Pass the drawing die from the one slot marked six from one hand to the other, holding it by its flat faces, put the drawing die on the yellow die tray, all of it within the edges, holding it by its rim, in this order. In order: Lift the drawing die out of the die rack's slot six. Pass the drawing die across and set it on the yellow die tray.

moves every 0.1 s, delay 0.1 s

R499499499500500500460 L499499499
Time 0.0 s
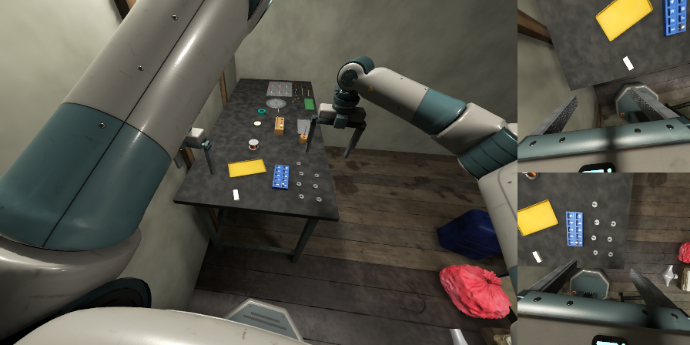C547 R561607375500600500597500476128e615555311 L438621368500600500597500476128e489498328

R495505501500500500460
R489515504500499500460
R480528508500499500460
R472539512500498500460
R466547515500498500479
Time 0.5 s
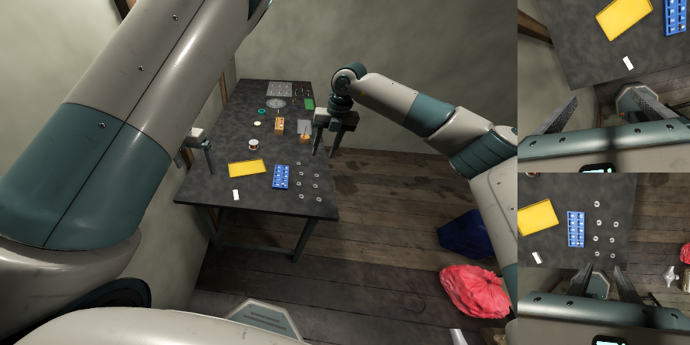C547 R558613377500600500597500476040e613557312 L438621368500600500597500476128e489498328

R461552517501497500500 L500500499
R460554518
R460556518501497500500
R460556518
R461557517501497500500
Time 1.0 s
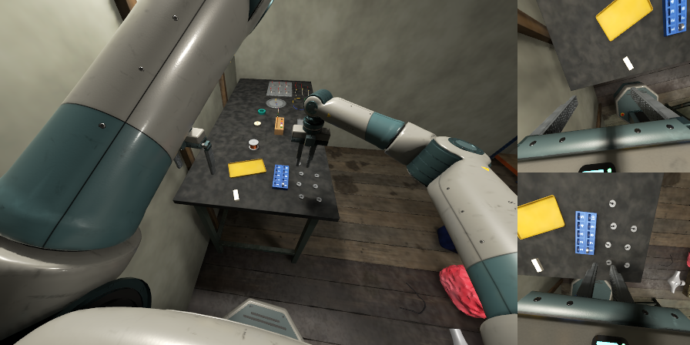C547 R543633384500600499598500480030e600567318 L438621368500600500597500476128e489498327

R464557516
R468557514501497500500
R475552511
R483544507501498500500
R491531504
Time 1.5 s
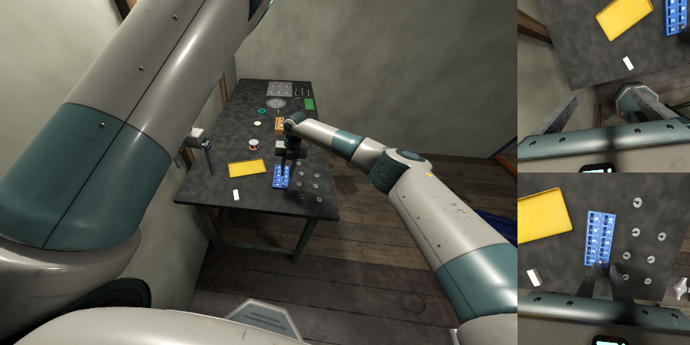C547 R531655390500600499599500483030e583578322 L438621368500600500597500476128e490498327

R496518501
hold
hold
hold
hold
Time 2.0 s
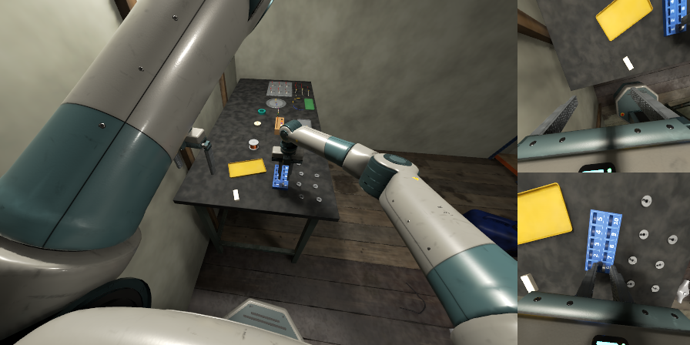C547 R529662391500600500599500484030e578582322 L438621368500600500597500476128e489498327

hold
hold
R500498498
R501498497
hold
R501498498
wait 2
R500505499
R500512499
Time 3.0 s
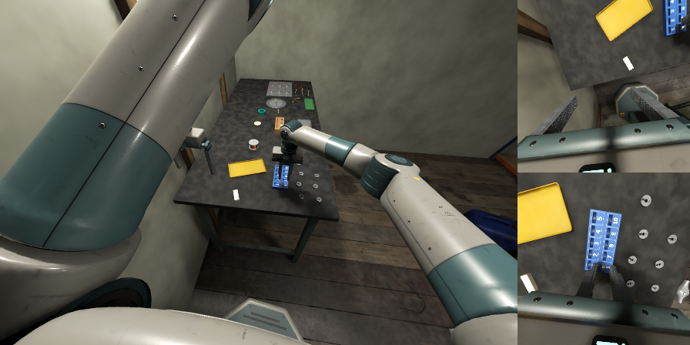C547 R529661391500600500599500484030e579582322 L438621368500600500597500476128e489498327

R500518499
R500519499
R500516499501500500500
R501512499
R500508499
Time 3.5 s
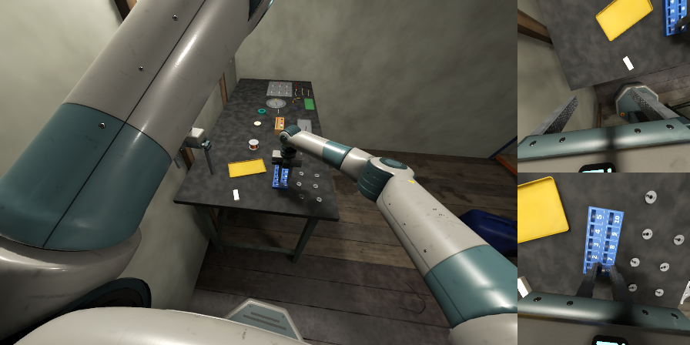C547 R529668391500600500599500484030e577585321 L438621368500600500597500476128e489498327

hold
hold
hold
R500500498500500500470
hold
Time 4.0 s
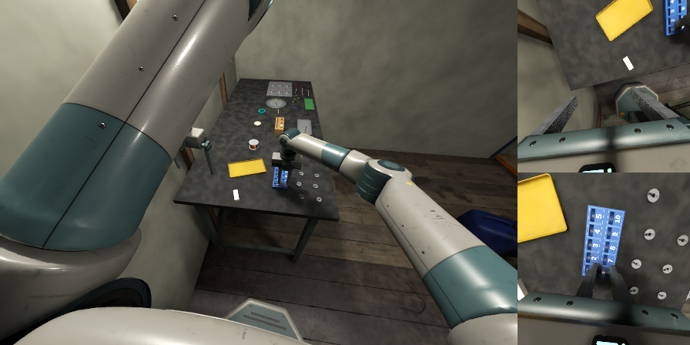C547 R529670391500600500599500484030e577586321 L438621368500600500597500476128e489498327

hold
hold
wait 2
R500491499 L507502504501503497460
R500483499 L515506511501506493460
R497472501501500504500 L524511520502511489460
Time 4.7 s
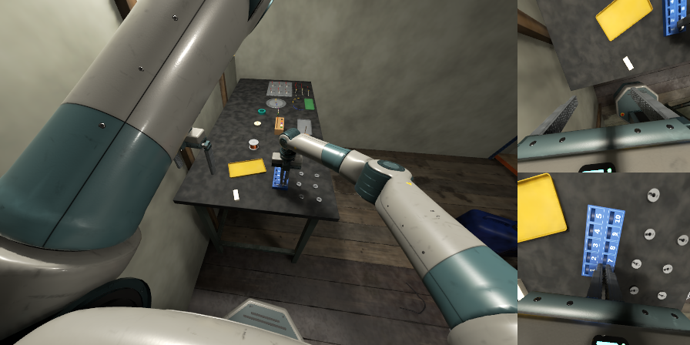C547 R529670391500600500599500484007e577586321 L439621368500600500597500475117e489498328

R492466503502500508500 L529515527502514485460
R484464508503501514500 L533517532503516483465
R474466512503502519500 L535518535504516481500e473522527
R466472516504502522500 L534518536504517481500e482534528
R461478518504502524500 L534518537504517481500e489544528
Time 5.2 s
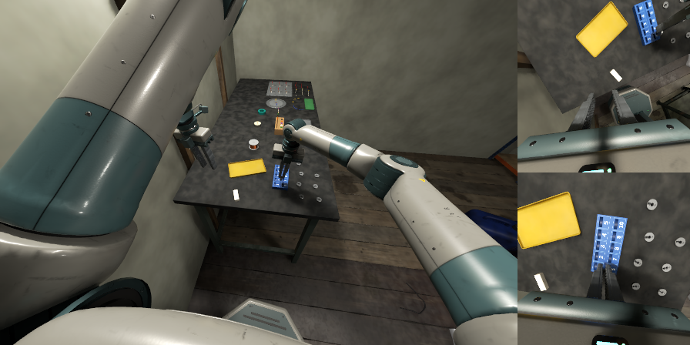C547 R525658393489599503598512483007e581582321 L450627379519598500589483459042e480501335

R458483520505503524500 L534518537504518481500e491551528
R456487522505503525500 L534518536504518480500e492556527
R455489523505503525500 L534518536504518480500e491560526
R456491522505503524500 L534518534504517480500e490564525
R457490522506503523500 L536519533504517480500e489567522
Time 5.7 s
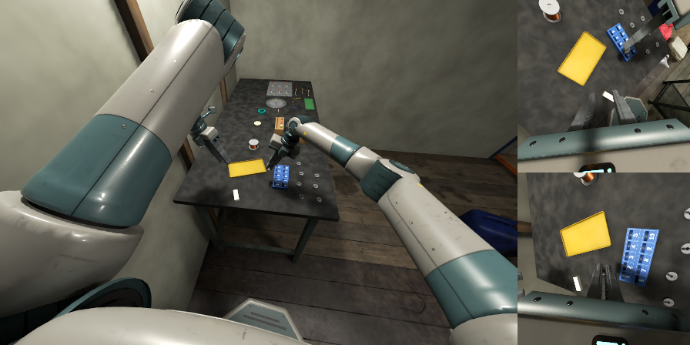C547 R509652401458590509588543482007e579586320 L463634393543590497570464439042e476519345

R460491520505503522500 L537519531504517481500e488569519
R465490517505502520500 L538519526504517481500e486570516
R473491513504502516500 L536518521503516483500e486568512
R482492508503501511500 L532515514503513485500e488560509
L527511507502510488500
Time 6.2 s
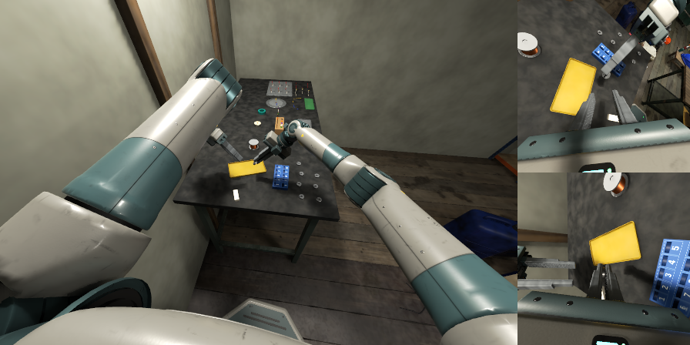C547 R494649409435574516572567483007e571592320 L476642405562577487544453424042e472543351

L518507502
hold
L505500499501501498500
R501498498
hold
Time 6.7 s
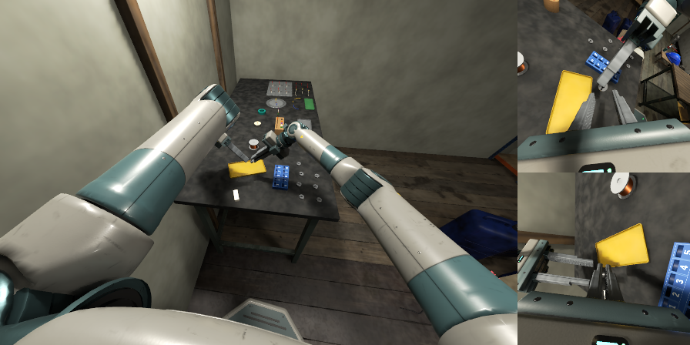C547 R492648411431571517569571483007e569593320 L483645407568571483532450420042e470554353

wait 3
L501498498
R501498497 L501498497
hold
L501498497
hold
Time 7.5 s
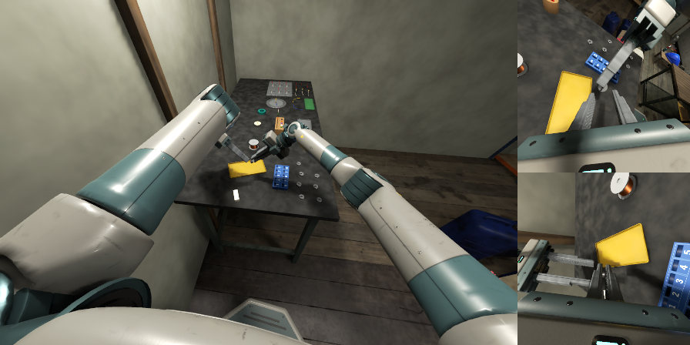C547 R492648411431571517569571483007e570593320 L484645407569571483531450419042e471554353

hold
L506501498
L512504499
L516507499
L517508499e508514496
L515507498501499501500e511515497
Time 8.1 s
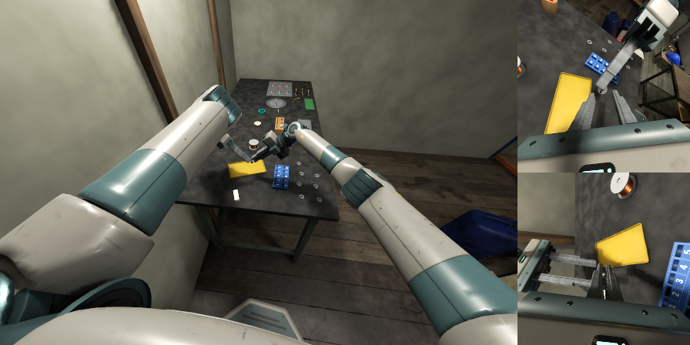C547 R492648411431571517569571483007e570594319 L486646407569571483531450419042e472554352

L512506498e510515497
L509503498e506512499
hold
L503500498500500500500
L501499499
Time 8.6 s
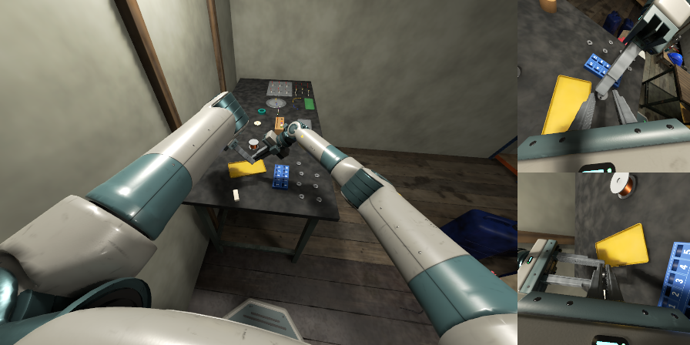C547 R492647411431571517569571483007e570593320 L490649407568571484532451419042e476557351

hold
L500499499500500500460
L500499498500500500460
L500499498500500500460
hold
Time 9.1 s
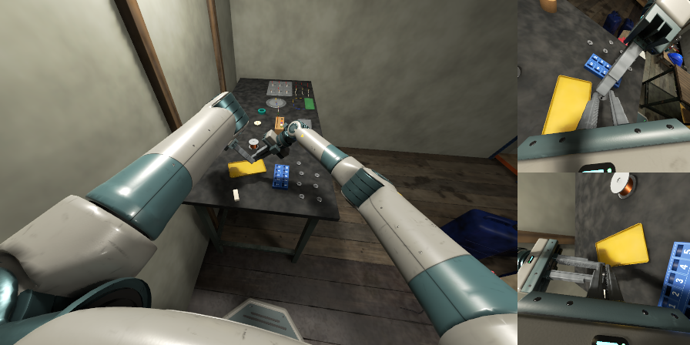C547 R492647411431571517569571483007e570593320 L491648407568571484532450419024e476557351

hold
L501498498
hold
hold
R500498499500501500510
R500498499500501500508
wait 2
R503497498 L498500497
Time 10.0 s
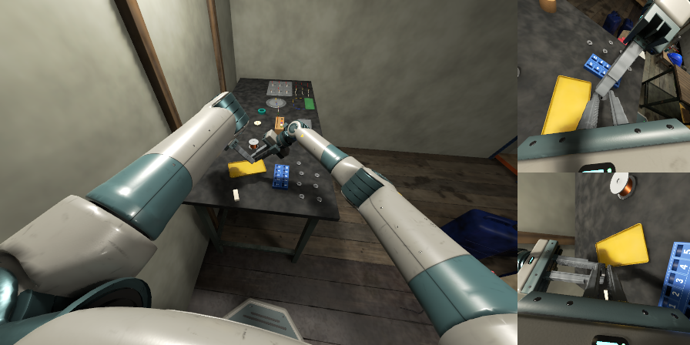C547 R492647411431571517568571483015e570593320 L491648407568571483532450419023e476557351

R508494499 L495503496
R515490498 L492506496501500503500
R521487494 L490509498502500508500
R527485487500500500540 L489511503503500513500
R531484478500500500540 L489513508504500518500
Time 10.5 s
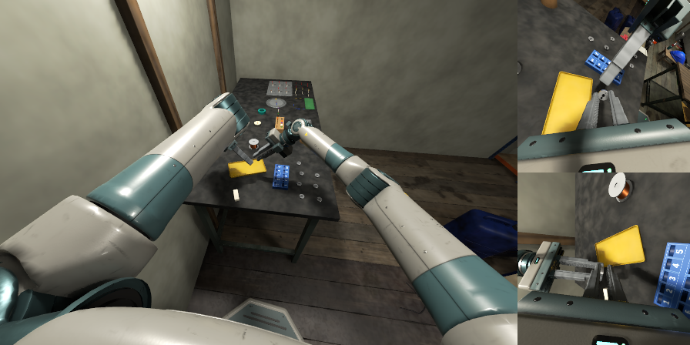C547 R496644410432571518569571482015e573593319 L488651407566574484534453419023e477558350

R534484472500500500540 L490513513505500521500
R534485469500499500515 L492513516506500523500
R531486469 L492513518506500523500
R527487472 L493513519506500523500
R522489476 L492513519506500524500
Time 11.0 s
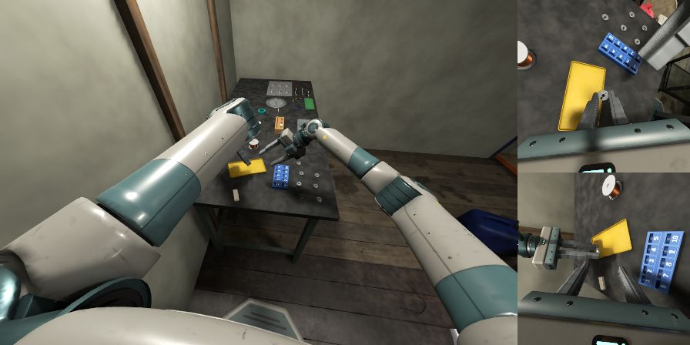C547 R508639401432571518569570483070e591595313 L484656413542590489545469416023e484559348

R518491481 L493514517506500524500
R513494486 L494515516507500523500
L495515513507500522500
L495514509506500519500
L495512506505500516500
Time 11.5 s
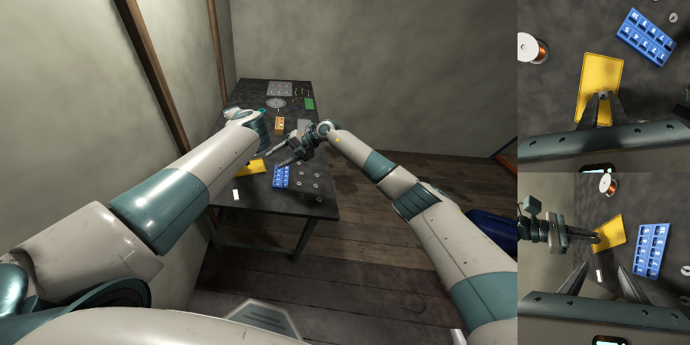C547 R514637395432571517569571483070e601595309 L482662419513599497551490415023e491565344

L496509503503500512500
hold
hold
hold
hold
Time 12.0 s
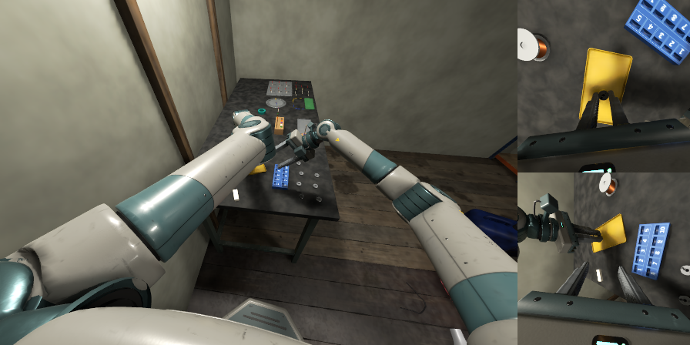C547 R514637395431571517569571483070e601595309 L481666421500600500552500414023e494569341

hold
hold
hold
R498499500 L498499498
hold
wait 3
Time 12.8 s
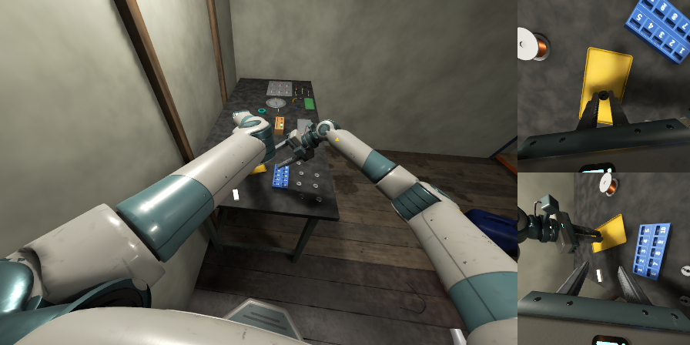C547 R514637395431571517569571483070e601595309 L481666421500600500552500414023e495569341

L500504499
L500509499
L500514499
L499516500
L499515500
L499513499
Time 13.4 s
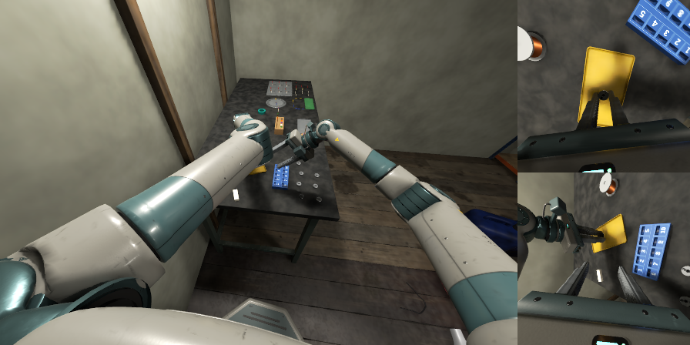C547 R514637395431571517569571483070e601595309 L481670421500600500552500414023e493572341

L500508499501501500500
L500505498
L500503498
hold
hold
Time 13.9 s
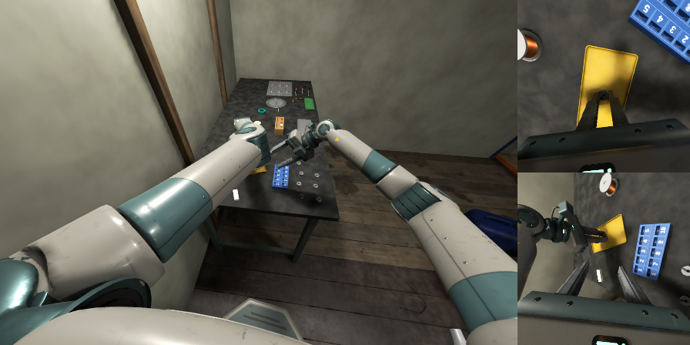C547 R514636395431571517569571483070e601595309 L481673421500600500551500414023e492575341

hold
hold
L499498498500500500515
hold
hold
hold
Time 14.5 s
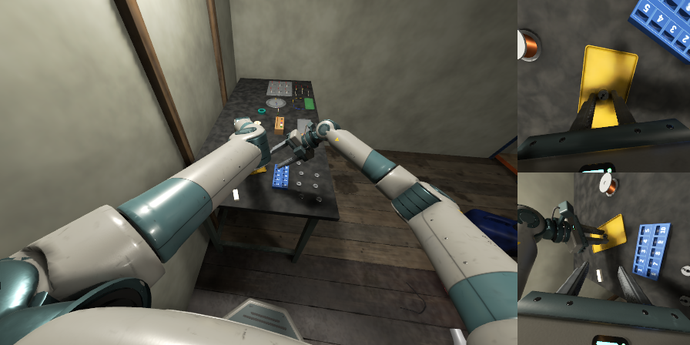C547 R514637395431571517569571483070e601595309 L481674421500600500551500414038e492575341

L500493498
L500483498
L499469495
L498456491
L496449487500500500540e517461496
Re494503500 L495447484500499500540e514445497
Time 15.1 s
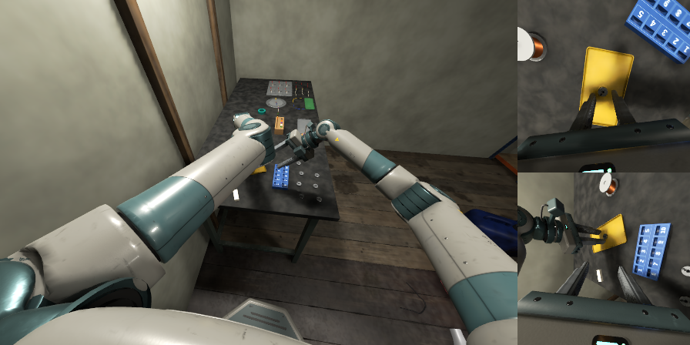C547 R514637395431571517569571483070e601595309 L481667420500600500551500414038e495570340

Re494503500 L495450482500499500540e507436499
L496457483500500500540e502439500
L498466486499501500540e498454500
L499478490499501500512e497475501
Le496490502
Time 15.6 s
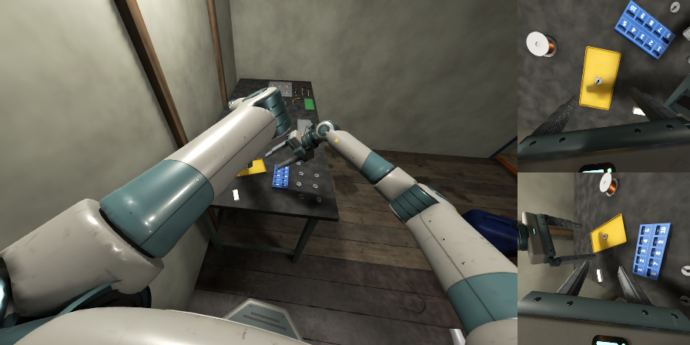C547 R514637395431571517569571483070e600597309 L479649415500600501551501414127e501548338

hold
hold
hold
hold
L499499499
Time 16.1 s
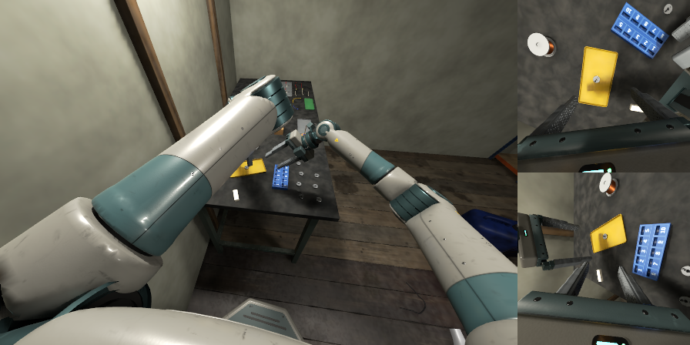C547 R514637395431571517569571483070e600597309 L479647414500600500551500414128e500544338

hold
hold
hold
hold
hold
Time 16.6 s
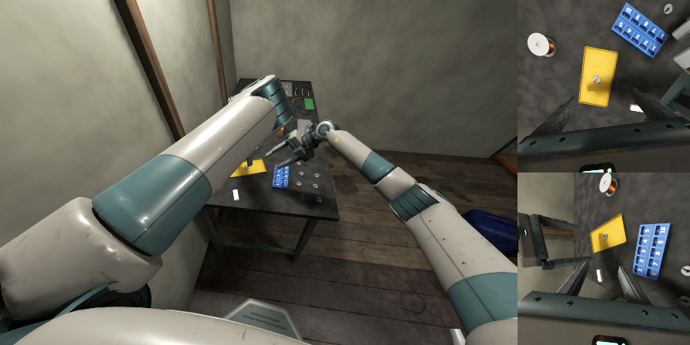C547 R514637395431571517569571483070e600597309 L479647414500600500551500414128e500544338

done
